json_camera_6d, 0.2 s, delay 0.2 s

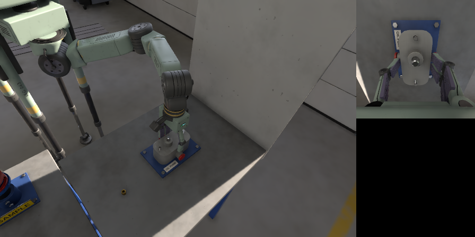R -21 74 724, -7 67 74, -67 -58 47, 73. Base. Camera 1501, 7 -67 -74
{"arm": {"position": [-0.021, 0.074, 0.724], "rotation": [-0.743, 0.461, -0.485, -0.666, -0.581, 0.467], "gripper": 0.073}, "base": [0.000, 0.000, 0.000]}

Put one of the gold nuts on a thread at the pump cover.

{"arm": {"position": [-0.020, 0.067, 0.716], "rotation": [-0.743, 0.461, -0.485, -0.666, -0.582, 0.466], "gripper": 0.078}, "base": [0.000, 0.000, 0.000]}
